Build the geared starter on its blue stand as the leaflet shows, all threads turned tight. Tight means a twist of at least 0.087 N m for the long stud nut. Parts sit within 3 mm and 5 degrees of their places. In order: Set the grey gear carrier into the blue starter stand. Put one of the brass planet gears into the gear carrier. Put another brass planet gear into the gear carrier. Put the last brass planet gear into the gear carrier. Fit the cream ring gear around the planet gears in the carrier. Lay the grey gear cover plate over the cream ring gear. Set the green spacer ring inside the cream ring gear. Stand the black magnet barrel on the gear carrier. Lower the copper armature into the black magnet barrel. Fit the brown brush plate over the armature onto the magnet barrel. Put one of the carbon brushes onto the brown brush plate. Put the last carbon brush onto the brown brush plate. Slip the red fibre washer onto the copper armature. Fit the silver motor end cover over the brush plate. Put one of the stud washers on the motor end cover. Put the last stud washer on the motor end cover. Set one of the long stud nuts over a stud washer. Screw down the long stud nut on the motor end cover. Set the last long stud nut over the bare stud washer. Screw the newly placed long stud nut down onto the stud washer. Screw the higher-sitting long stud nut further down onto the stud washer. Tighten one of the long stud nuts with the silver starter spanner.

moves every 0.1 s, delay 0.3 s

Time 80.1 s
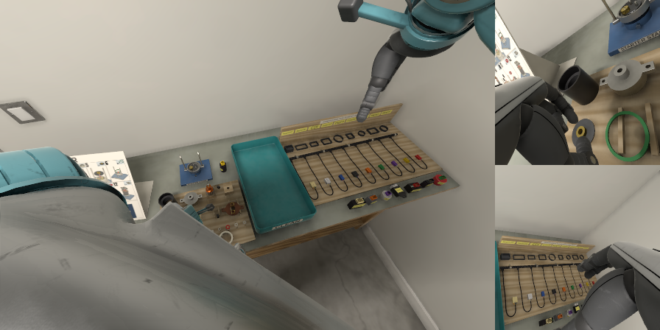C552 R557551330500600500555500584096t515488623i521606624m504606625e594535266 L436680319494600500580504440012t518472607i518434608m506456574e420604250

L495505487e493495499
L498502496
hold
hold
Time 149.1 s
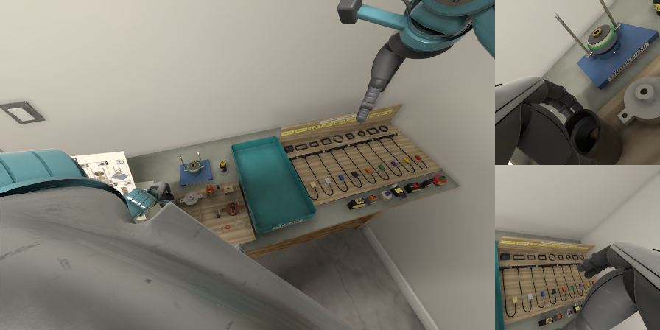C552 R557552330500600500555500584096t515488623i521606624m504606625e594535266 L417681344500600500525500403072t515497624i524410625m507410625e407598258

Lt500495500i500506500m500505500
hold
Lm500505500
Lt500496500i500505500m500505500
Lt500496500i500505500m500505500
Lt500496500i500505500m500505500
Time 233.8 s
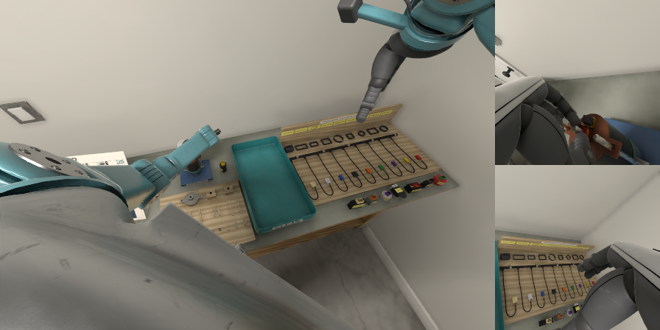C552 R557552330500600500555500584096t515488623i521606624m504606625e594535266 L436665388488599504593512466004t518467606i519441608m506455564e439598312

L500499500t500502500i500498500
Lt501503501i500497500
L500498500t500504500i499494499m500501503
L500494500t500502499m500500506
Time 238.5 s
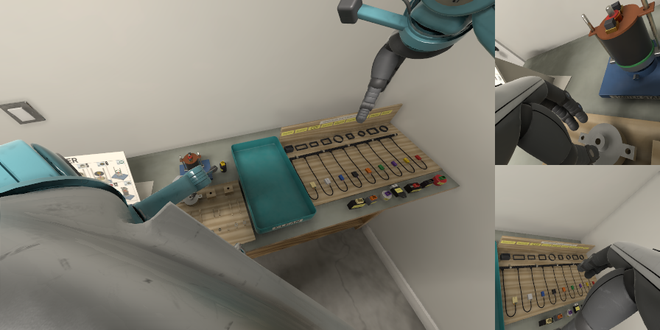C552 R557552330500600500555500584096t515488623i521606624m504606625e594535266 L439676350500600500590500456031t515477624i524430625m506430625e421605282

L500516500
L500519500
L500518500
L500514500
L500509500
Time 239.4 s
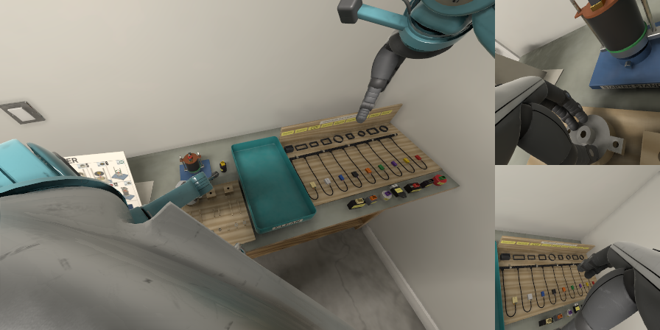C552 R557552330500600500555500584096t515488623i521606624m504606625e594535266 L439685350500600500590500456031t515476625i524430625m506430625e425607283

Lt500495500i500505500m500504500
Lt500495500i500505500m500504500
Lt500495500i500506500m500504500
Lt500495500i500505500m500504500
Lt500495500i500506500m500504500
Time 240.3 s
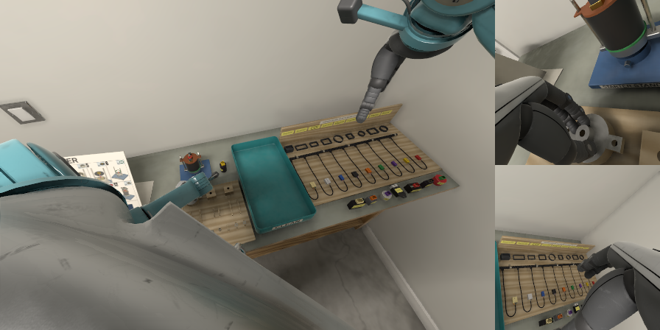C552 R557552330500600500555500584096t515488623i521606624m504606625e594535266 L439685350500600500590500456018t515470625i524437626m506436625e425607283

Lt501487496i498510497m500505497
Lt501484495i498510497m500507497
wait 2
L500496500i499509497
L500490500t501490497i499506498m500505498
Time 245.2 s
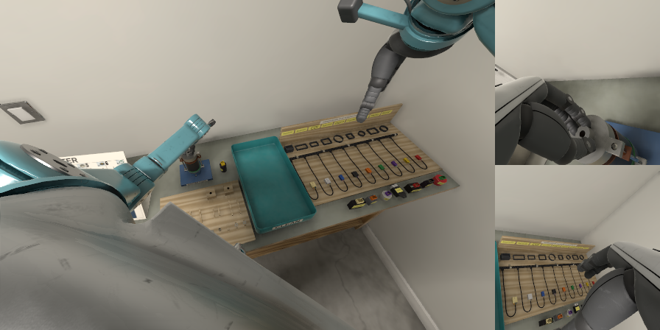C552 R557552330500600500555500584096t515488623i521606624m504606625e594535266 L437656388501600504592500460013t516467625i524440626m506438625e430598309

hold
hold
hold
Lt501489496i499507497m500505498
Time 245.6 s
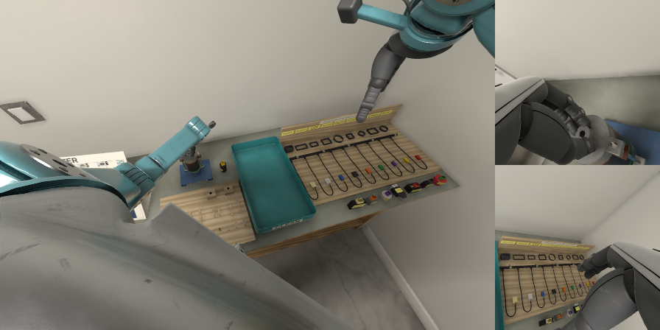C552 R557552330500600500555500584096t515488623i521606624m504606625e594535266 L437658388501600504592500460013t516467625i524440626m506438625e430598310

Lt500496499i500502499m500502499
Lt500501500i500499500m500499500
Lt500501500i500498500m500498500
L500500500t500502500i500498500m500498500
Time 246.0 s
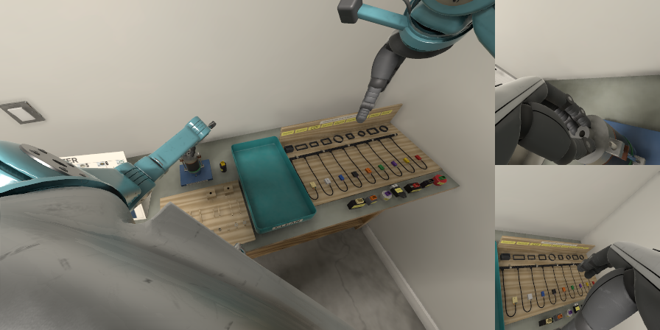C552 R557552330500600500555500584096t515488623i521606624m504606625e594535266 L437658388501600504592500460013t515467624i524440626m506438625e430598310

Lt500502500i500498500m500498500
Lt500505500i499494500m500495500
Lt500505500m500496500
Lt500505500i499496500m500498500
Lt500502500i500499500
hold
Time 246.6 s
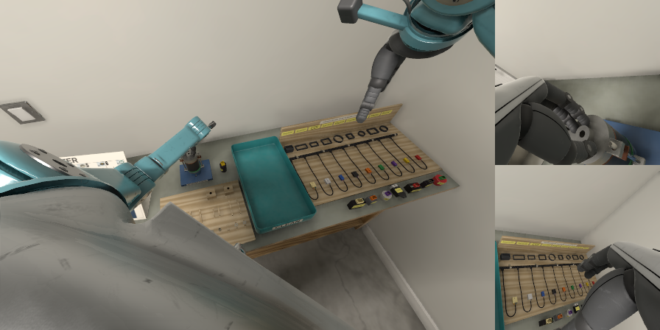C552 R557552330500600500555500584096t515488623i521606624m504606625e594535266 L437658388501600504592500460023t515472624i524435626m506433625e430598310

Lt500499500
L500499500
L500496500
L500492500
L499488500
L499486500
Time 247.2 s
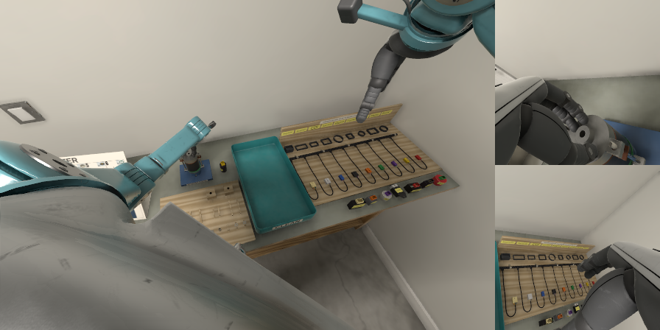C552 R557552330500600500555500584096t515488623i521606624m504606625e594535266 L437657388501600504592500460027t515474624i524432626m506432625e430598310

L500491500
hold
hold
L500500500
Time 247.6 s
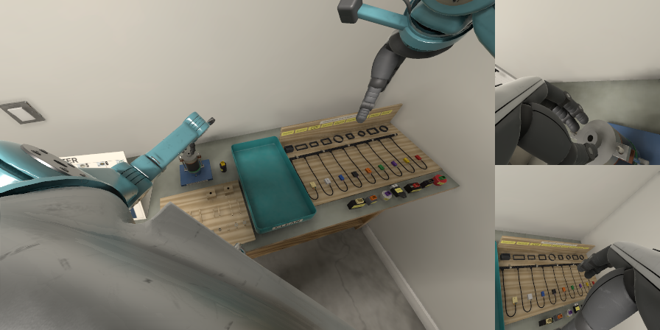C552 R557552330500600500555500584096t515488623i521606624m504606625e594535266 L437653388501600504592500460026t515474624i524432626m506432625e429597309

hold
Lt500501500i500499500m500501500
Lt500509502i499489502m499508496
Lt500522502i497475502m499521478
Lt500532499i495470499m500523461
Lt501530497i493473496m502514458
Li494484496m501504471
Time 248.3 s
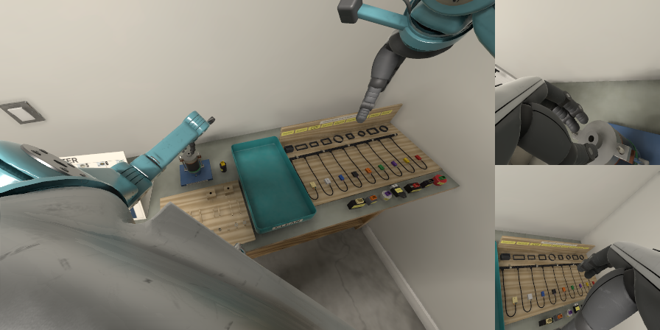C552 R557552330500600500555500584096t515488623i521606624m504606625e594535266 L437652388501600504592500460028t515476625i524430626m506434624e429597310

hold
Lt500503499m500500495
hold
L501495499501501500500t500491501i500505501
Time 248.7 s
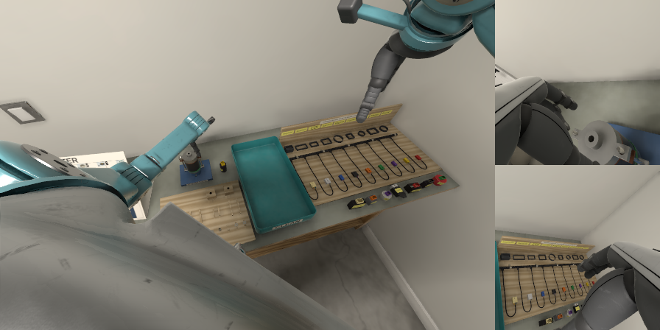C552 R557552330500600500555500584096t515488623i521606624m504606625e594535266 L437652388501600504592500460068t515509624i517396624m506456579e429597310

L502487497501503500500t500485501i500510501
L505487492500507500500t500485499i500512501
L510497487500513500500t500488494i500510500
L514506483500517500500t500488486i500510491
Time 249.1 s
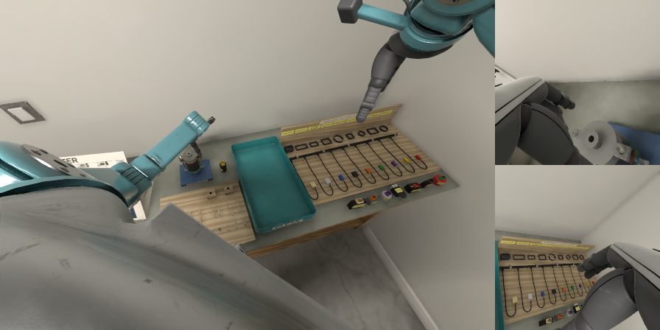C552 R557552330500600500555500584096t515488623i521606624m504606625e594535266 L437652388501600505592501460069t516510623i515396624m506456574e428597309

L516510481500519500500t500489484i500511485
L516510480501520500500t500491488i500511483
L515509480501520500500t501489494i501510489e481498484
L515509480500519501500t501490498i501510496e482496487
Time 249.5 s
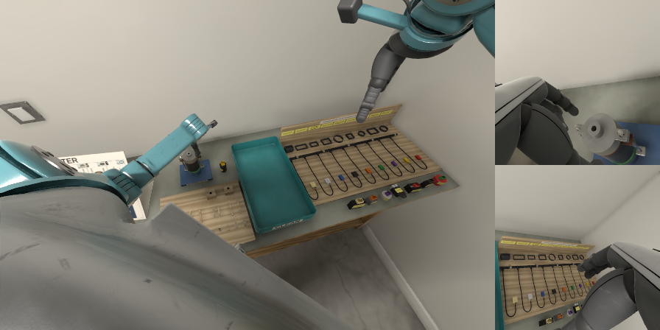C552 R557552330500600500555500584096t515488623i521606624m504606625e594535266 L441650383502600505584501445042t516491619i516411625m506456574e423598304

L515509481500519501500t501488499i501510499
L516510481501519500500t501494500i501505500
L515509481501519500500t499502499i500501499m500500499
L515509481500519500500t499507500i500502500m500501500
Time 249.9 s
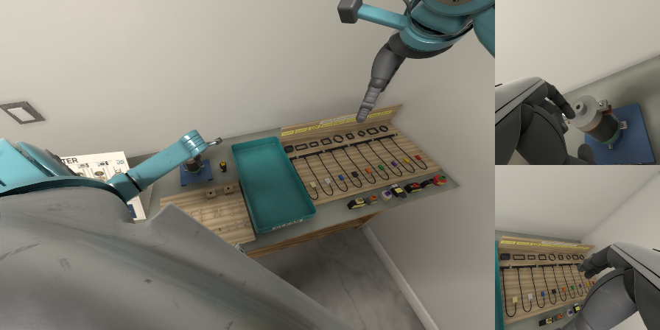C552 R557552330500600500555500584096t515488623i521606624m504606625e594535266 L447654375503600505565502424022t517479607i516426608m506456574e415598297

L515509481500519500500t500501500i501505500
L515509481500519500500m500500501
L515509480500519500500t501496500
L515509480501519500500t501495500i500501500
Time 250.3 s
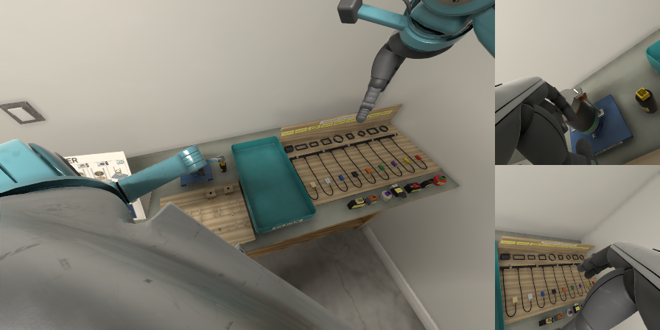C552 R557552330500600500555500584096t515488623i521606624m504606625e594535266 L454657367503600505542503409017t516476606i517431607m506456574e410596292

L515509481501519500500
L515509481500519500500t500500499i500502499m500500499e491493500
L516509481500519500500t500498498i501505498m500500497e492493502
L515510481501519500500t500501500i500501500m500500499e494494502
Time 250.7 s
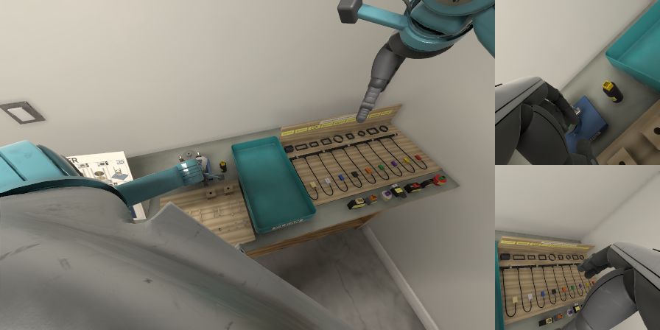C552 R557552330500600500555500584096t515488623i521606624m504606625e594535266 L460661359504600505515504401012t517474607i518436608m506456575e405594289

L515509481501519500500t500497499i500502499m500500499
L515509481500519500500t500499501i499497501m500500502
L515509481500519500500
L515509481501519501500
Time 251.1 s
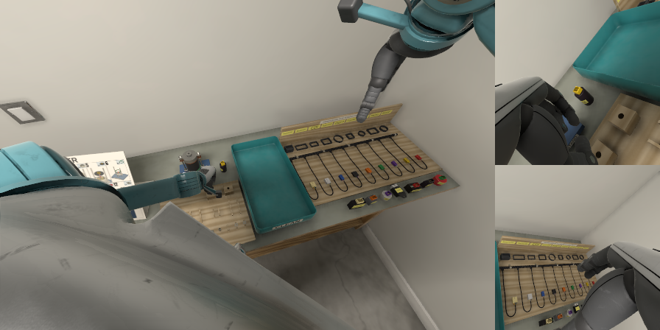C552 R557552330500600500555500584096t515488623i521606624m504606625e594535266 L467665351505600505488505401008t518471606i518439607m506456573e402591289

L515509481501519501500
L516509481500519500500
L515509481500519500500
L515509481500519500500
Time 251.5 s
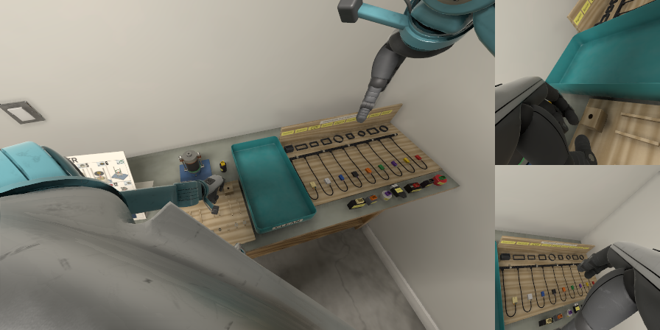C552 R557552330500600500555500584096t515488623i521606624m504606625e594535266 L473669343505600504461506408008t517470606i518436607m506457574e401590290

L515509481500519500500
L515509481500519500500
L515509481501519500500
L516509481501519501500
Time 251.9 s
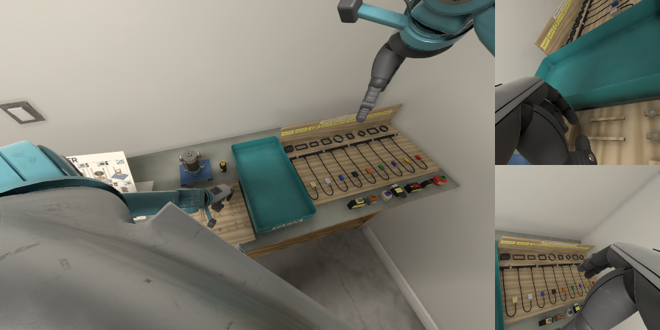C552 R557552330500600500555500584096t515488623i521606624m504606625e594535266 L480673335505600503437506422008t517470607i518436607m506456575e402589293

L516509481500519501500
L512512485500516500500
L507518491500510500500
L503518495
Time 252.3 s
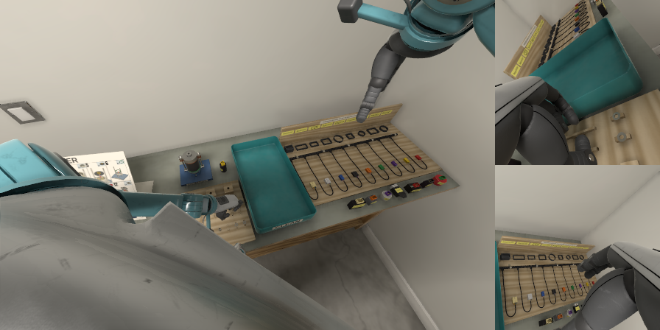C552 R557552330500600500555500584096t515488623i521606624m504606625e594535266 L486676326506600503418506443008t517470607i518436607m506456575e405590297

hold
L500502499
hold
hold
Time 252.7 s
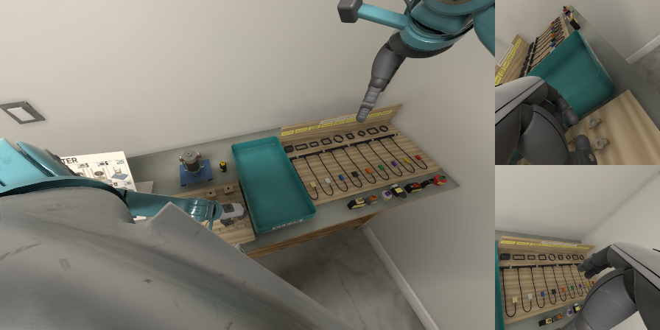C552 R557552330500600500555500584096t515488623i521606624m504606625e594535266 L490683322505600502410506456008t517470607i518436607m506456575e409592300

L499508500
L499516500
L500520500
L501518500
L500514500
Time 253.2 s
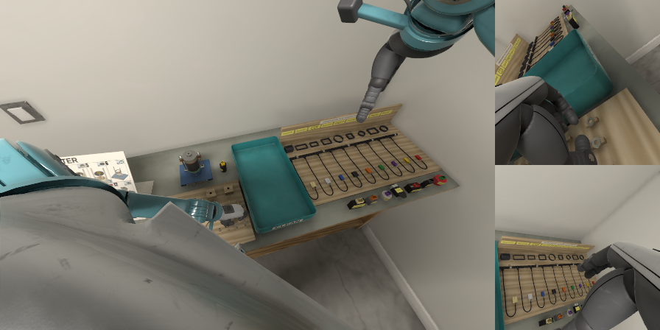C552 R557552330500600500555500584096t515488623i521606624m504606625e594535266 L489684322505600502410506456008t517470607i518436607m506456575e410593299

L500509500
L500504500
hold
hold
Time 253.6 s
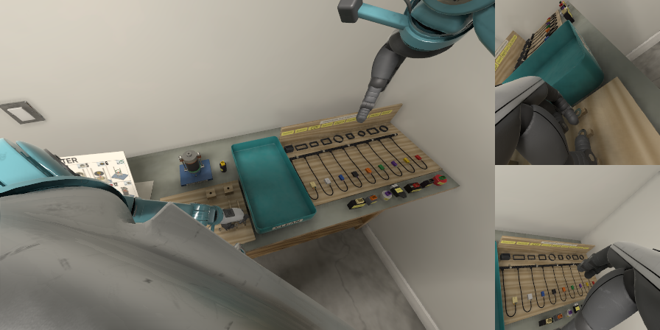C552 R557552330500600500555500584096t515488623i521606624m504606625e594535266 L489692322505600502410506456008t517470607i518436607m506456575e413597297

Lt500497500i500502500
Lt500495500i500505500
hold
Li500505500
Li501505500
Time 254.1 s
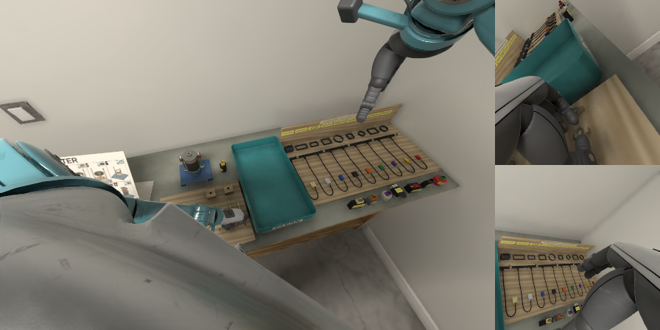C552 R557552330500600500555500584096t515488623i521606624m504606625e594535266 L489693322506600502410506456008t517470607i518436608m506456575e414597296

Lt500499500i501505500
Lt500502499i500501499m500500499
Lt500499498i500502498m500500497
Li500501498
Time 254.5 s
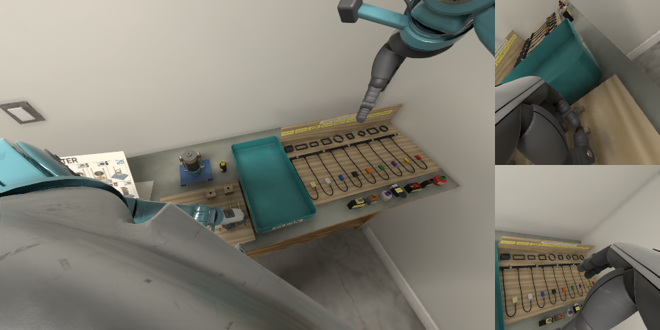C552 R557552330500600500555500584096t515488623i521606624m504606625e594535266 L489693322505600502410506456001t517465607i518441608m506456575e414597296

Li500502499m500500497
Lm500500497
Lt500499500m500500497
Lm500500497
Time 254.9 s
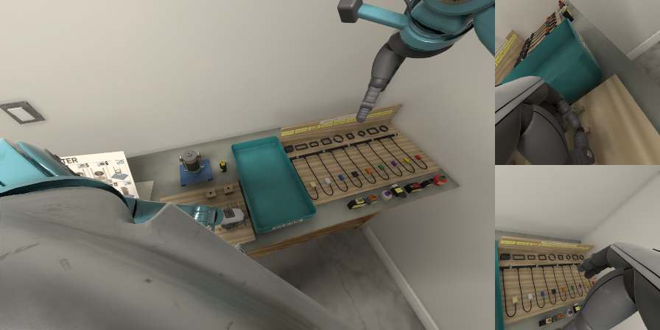C552 R557552330500600500555500584096t515488623i521606624m504606625e594535266 L489693322505600502410506456001t517466606i518443607m506456572e414597296

hold
L499498501
L499494503500499500500
L494489511500495500500
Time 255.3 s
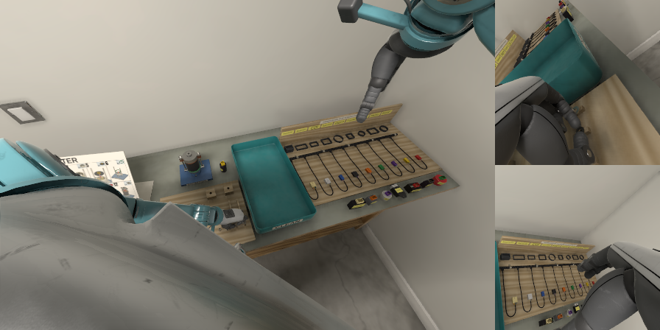C552 R557552330500600500555500584096t515488623i521606624m504606625e594535266 L489693322505600502410506456001t517466606i518443607m507456569e414597296

L486485522499489500500
L479481532500485500500
L476478538500482500500
L474477540500481500500e485484505
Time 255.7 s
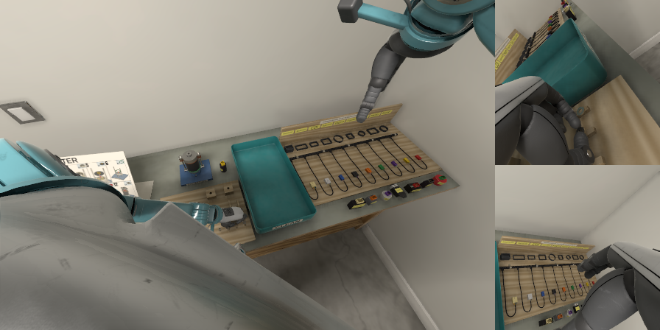C552 R557552330500600500555500584096t515488623i521606624m504606625e594535266 L488690324505600502412506454001t517466606i518443607m507456568e412596297

L474476542500481500500
L474476542500481500500
L474477541500481500500
L474477541500481500500
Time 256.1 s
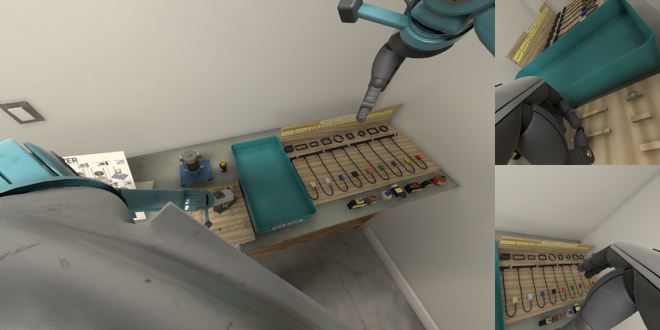C552 R557552330500600500555500584096t515488623i521606624m504606625e594535266 L479682339505600503426506434001t517466606i518443607m507456568e406590298

L474476541501481500500
L474476541501481500500
L474476541500481500500
L474476542500481500500
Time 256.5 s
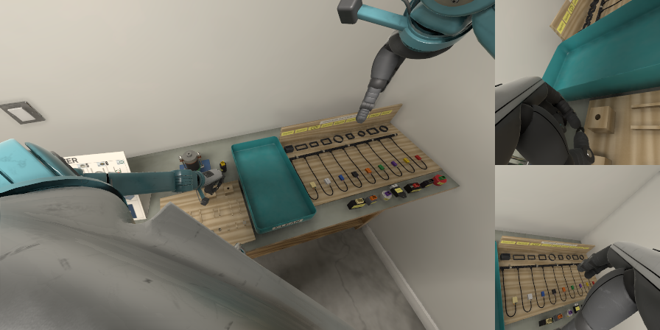C552 R557552330500600500555500584096t515488623i521606624m504606625e594535266 L468672356504600504447505416001t517466606i518443607m507456568e402584301

L475476541500481500500
L474478541500481501500
L474480541500481501500
L479491532501485500500
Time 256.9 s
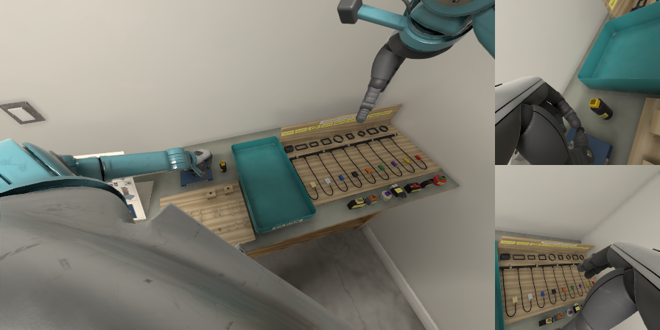C552 R557552330500600500555500584096t515488623i521606624m504606625e594535266 L457662373503600505472506404001t517466606i518443607m507456568e400580305

L489508518501491500500
L496516506e510509502
Le505504502
hold
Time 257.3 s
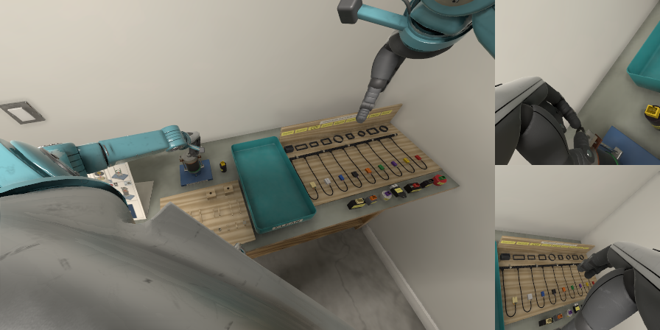C552 R557552330500600500555500584096t515488623i521606624m504606625e594535266 L447654389502600505497506400001t517466606i518443607m507456568e403578310

L500500500500500500500
hold
hold
hold
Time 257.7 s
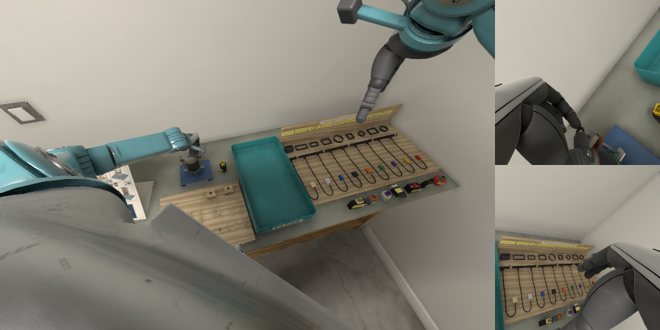C552 R557552330500600500555500584096t515488623i521606624m504606625e594535266 L446658391501600506500506400001t517466606i518443607m507456568e405581310

L500501500501500500500
L500503500501500499500
L500504500501500499500
L500503500501500499500
L500503501
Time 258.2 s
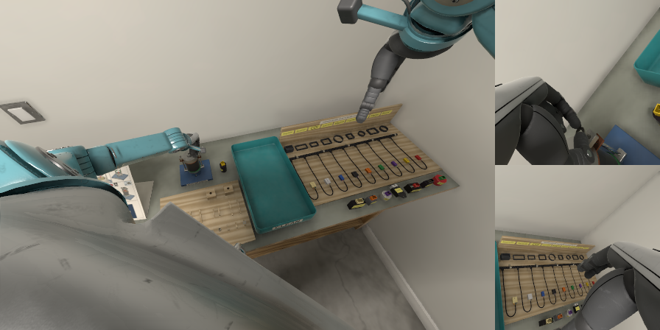C552 R557552330500600500555500584096t515488623i521606624m504606625e594535266 L446659391501600507500507400001t517466606i518443607m507456568e405581310

hold
L500502501
hold
L499502501
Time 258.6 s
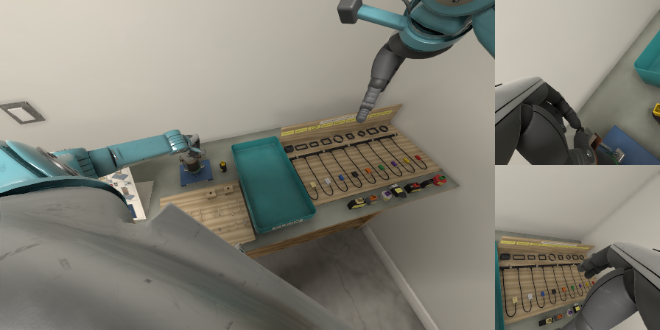C552 R557552330500600500555500584096t515488623i521606624m504606625e594535266 L446660391502600507500507400001t517466606i518443607m507456568e406582310

hold
L500502500
L500502499
L500504499
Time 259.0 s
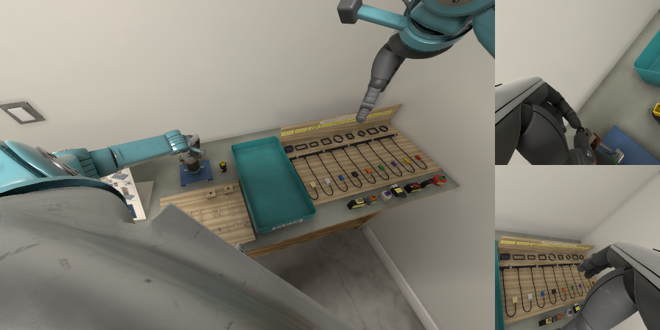C552 R557552330500600500555500584096t515488623i521606624m504606625e594535266 L445661392503600507500507400001t518466606i519443607m507456568e406582310

L500505500
hold
hold
hold
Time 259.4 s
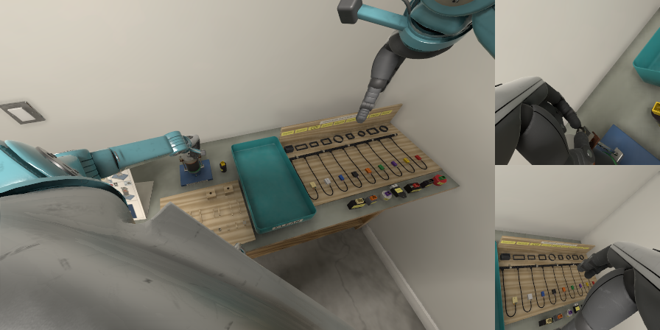C552 R557552330500600500555500584096t515488623i521606624m504606625e594535266 L446662391503600508500507400001t518466606i518443607m507456568e407583310

hold
Li500501500
Lt500499500i500501500
Lt500501500i500499500
Lt500502500i500498500
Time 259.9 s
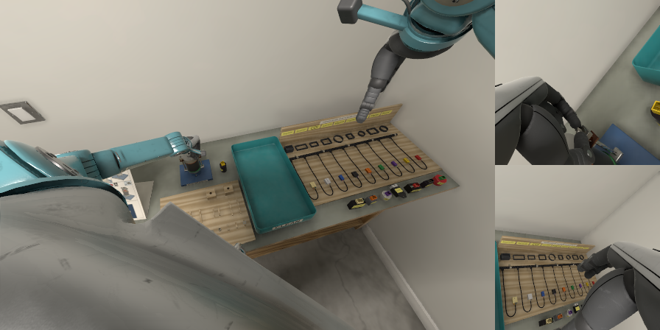C552 R557552330500600500555500584096t515488623i521606624m504606625e594535266 L446663391502600507500507400001t518466606i518443607m507456568e407583310

Lt500504501i500497500
Lt500504500i499495500m500500501
L500499500t500502500m500500502
hold
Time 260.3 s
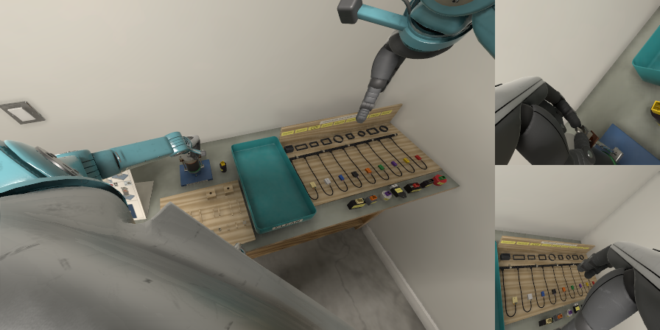C552 R557552330500600500555500584096t515488623i521606624m504606625e594535266 L446663391502600507500507400003t518467606i518442608m507456568e407583310

Lm500500503
L500499500500500499500m500500504
L500497500
L500493500
L500488501m500500501
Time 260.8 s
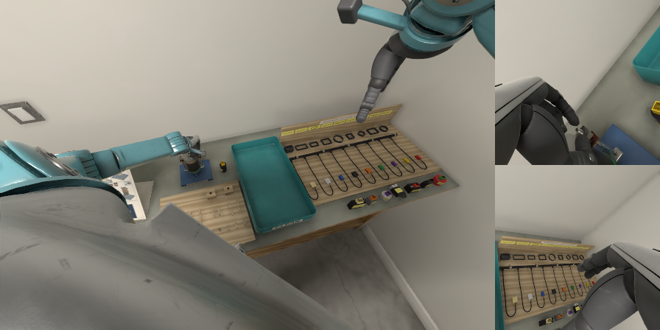C552 R557552330500600500555500584096t515488623i521606624m504606625e594535266 L446662391502600507500507400008t518470606i518437608m507456570e407583310

L500485501m500500501
L500490500
L499496499
hold
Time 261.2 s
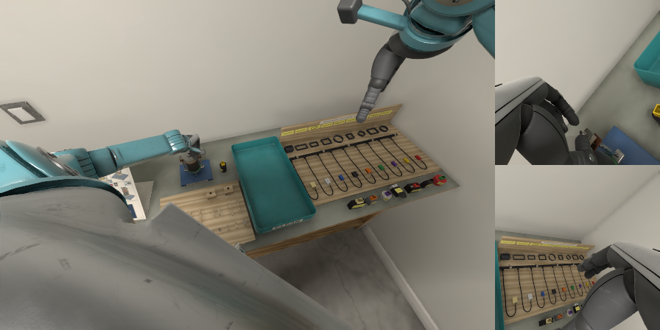C552 R557552330500600500555500584096t515488623i521606624m504606625e594535266 L446659392503600508500508400008t518470606i518437608m507457573e406582310

hold
hold
L509503494500499500500t500499500i500501500
L519507487500498500500t500497499i500503499m500500499
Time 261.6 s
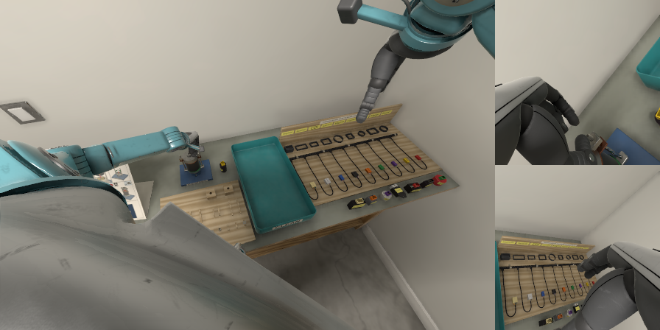C552 R557552330500600500555500584096t515488623i521606624m504606625e594535266 L445657391503600507500507400008t518470606i518437608m507457574e404580310

L530512478499497500500t500499500i500501500m500500501
L537514472499497501500t500497499i500502499m500500499
L540516467499496501500t500499500i500500501m500500501e518524489
L539516465499496500500i500502500
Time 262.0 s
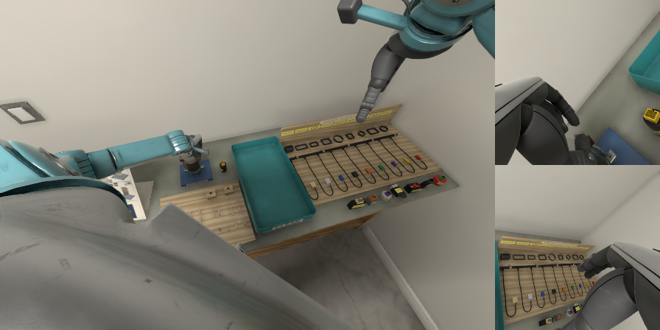C552 R557552330500600500555500584096t515488623i521606624m504606625e594535266 L451659388503600507502507400005t518468606i518439607m507457573e406582309

L538516464499496500500t500498499i500503499m500500497
L536517462499496500500t500500501i500501500m499500500
L534517460499495500500i500499500
L533516459499496500500t500501501m500500502
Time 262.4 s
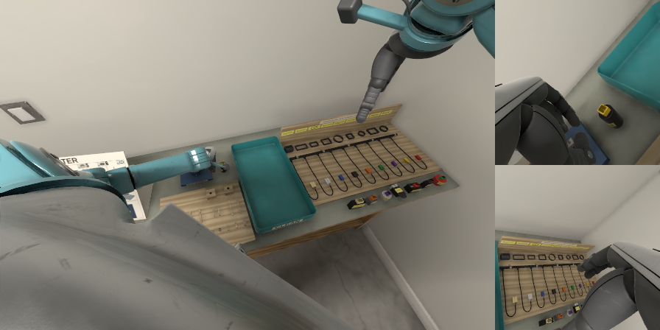C552 R557552330500600500555500584096t515488623i521606624m504606625e594535266 L467665374502600506508506400003t518467606i518439608m507457574e412592304

L531517458499496501500e522518481
L528517457499496501500
L526517455499496500500
L524516454499496500500
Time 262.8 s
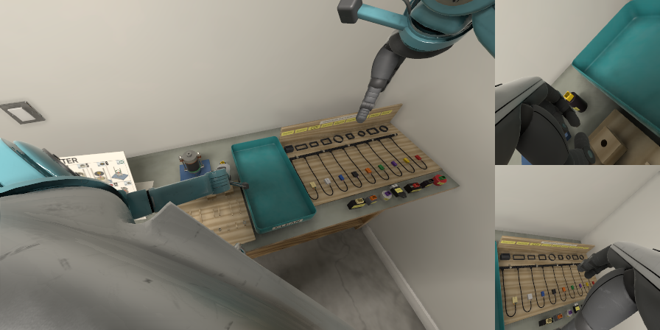C552 R557552330500600500555500584096t515488623i521606624m504606625e594535266 L481672357502600505514505401003t518467607i518439608m506457574e422602295

L522516453499496501500
L520515454499496501500e519510477
L516513463499497500500
L511509474499498500500
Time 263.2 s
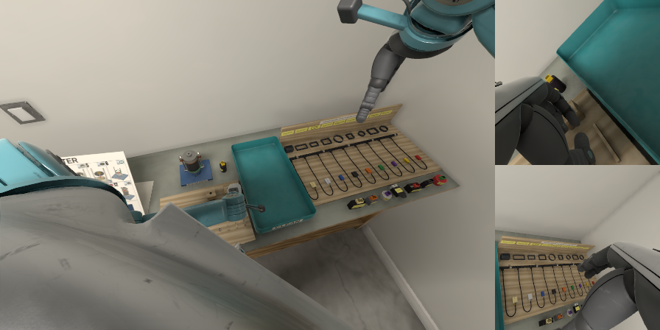C552 R557552330500600500555500584096t515488623i521606624m504606625e594535266 L491679339501600504520504402004t518467607i518439608m507457574e430608286

L505505486
L501501495500499500500
hold
hold
